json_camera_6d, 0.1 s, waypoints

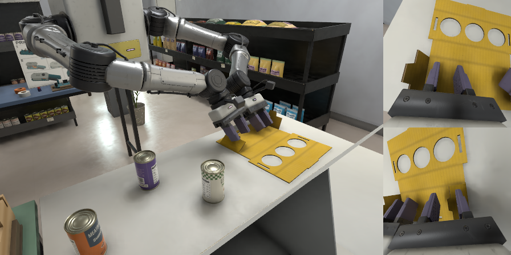R 146 17 739, 52 85 11, -74 51 -44, 36. L 246 -10 822, 50 85 -19, -77 33 -54, 32. Base. Camera 411, -6 -88 -46
{"right": {"position": [0.146, 0.017, 0.739], "rotation": [0.426, -0.142, -0.893, -0.743, 0.508, -0.435], "gripper": 0.036}, "left": {"position": [0.246, -0.010, 0.822], "rotation": [0.399, -0.414, -0.818, -0.771, 0.333, -0.544], "gripper": 0.032}, "base": [0.000, 0.000, 0.000]}

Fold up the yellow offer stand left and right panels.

{"right": {"position": [0.116, 0.023, 0.732], "rotation": [0.395, -0.386, -0.833, -0.769, 0.357, -0.530], "gripper": 0.036}, "left": {"position": [0.246, -0.007, 0.825], "rotation": [0.402, -0.404, -0.822, -0.770, 0.337, -0.542], "gripper": 0.032}, "base": [0.000, 0.000, 0.000]}
